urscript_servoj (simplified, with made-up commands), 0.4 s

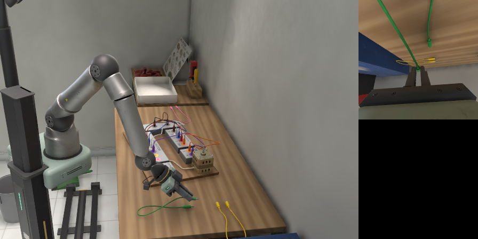R joints 83 39 -1 116 132 30 23, 187 -592 946, 44 -63 -65, 81 59 -2, 11. Torso joints 579. Base. Camera -732 -1239 1805, 71 55 -43, 63 -77 5
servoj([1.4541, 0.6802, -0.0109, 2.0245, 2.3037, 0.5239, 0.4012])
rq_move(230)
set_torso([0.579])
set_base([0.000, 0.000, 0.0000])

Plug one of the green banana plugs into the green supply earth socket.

servoj([1.5879, 0.4301, 0.1849, 1.9847, 1.7011, 0.3084, 0.8570])
rq_move(255)
